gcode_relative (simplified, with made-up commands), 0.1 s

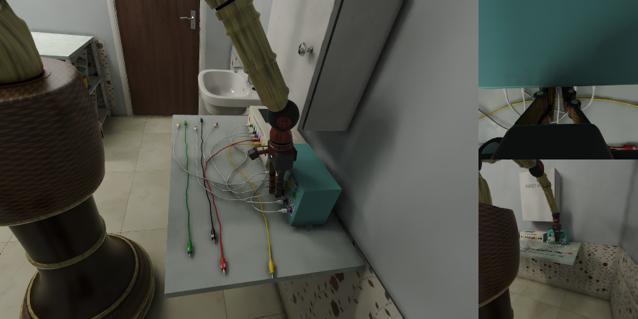R 657 -368 62, 15 -5 -99, -32 -95 0, 10. Base. Camera 207 -769 604, 46 66 -60, 86 -50 11

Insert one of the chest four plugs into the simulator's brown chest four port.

G91 G1 X0.0 Y0.0 Z0.0 A0.1 B0.2 C-0.1 S20.7
